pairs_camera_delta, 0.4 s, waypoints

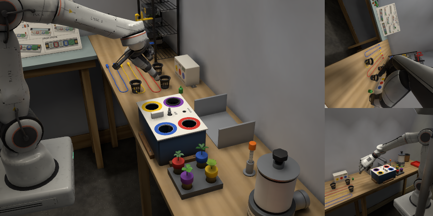R -49 -142 1444, 51 56 65, -50 -43 75, 44, tips 22 21 177, 21 112 178, 9 62 105, -14 57 94, -30 55 85. Base. Camera 800, -3 -85 -52

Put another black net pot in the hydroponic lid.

position x=-75 y=-31 z=+141 rotation rx=-0.6 ry=-13.7 rz=-7.0 thumb thumb_x=+0 thumb_y=+0 thumb_z=+0 index index_x=+0 index_y=-1 index_z=+0 middle middle_x=+0 middle_y=+0 middle_z=+0 ring ring_x=+0 ring_y=+0 ring_z=+0 little little_x=+1 little_y=+0 little_z=+0 | base forward=+0 left=+0 turn_left=+0.0
